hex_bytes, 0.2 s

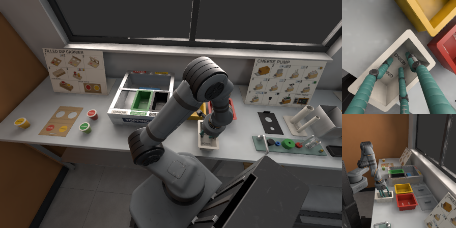R 205 715 414, 2 97 25, 10 -25 96, 55. Base. Head -42 52. Camera 740, 0 79 62, 100 0 0

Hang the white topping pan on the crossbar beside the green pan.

80E8197B08008008008DF800800800800800
